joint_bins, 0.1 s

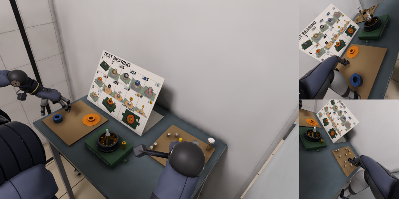R joints -16 44 41 126 68 -90 -15, 371 -421 1034, 0 0 -100, 94 34 0, 96, tips 15 -12 123, 21 106 124, 4 106 125, -13 107 122, -28 104 102. L joints 18 61 -42 121 50 -51 10, 431 212 904, 1 -1 -100, -77 64 -1, 96, tips 15 10 123, 23 -102 126, 6 -104 125, -10 -40 66, -22 -39 60. Torso joints 781. Base. Camera 20 -510 1568, 70 37 -62, 51 -86 6

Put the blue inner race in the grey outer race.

128 128 128 128 128 128 128 255 128 128 128 128 128 128 128 128 128 128 128 128 128 128 128 126 128 128 126 128 131 127 255 128 128 128 128 128 128 128 128 128 128 128 128 128 128 128 128 128 128 128
